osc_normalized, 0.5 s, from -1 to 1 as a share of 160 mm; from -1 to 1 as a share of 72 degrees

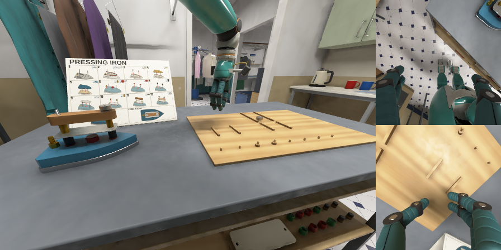R 356 -510 101, -1 1 -100, -5 100 1, 36, tips 0 -27 146, 12 26 147, -12 26 147. L 338 155 308, 0 -1 -100, 0 -100 1, 126, tips 0 75 145, 12 -74 147, -12 -74 147. Base. Head -52 23. Camera 165 -73 213, 57 -72 -39, -78 -62 0

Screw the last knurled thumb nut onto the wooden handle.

[-0.349, -0.627, -0.151, 0.002, -0.003, 0.416, 0.43, 0.000, 0.000, 0.000, 0.000, 0.000, 0.000, 0.000, 0.000, 0.000, 0.000, 0.000, 0.000, 0.000, 0.000, 0.000, -1.00, 0.000, 0.000, 0.000, 0.000, 0.000, 0.000, 0.000, 0.000, 0.000, 0.000, 0.000, 0.000, 0.000, 0.000]
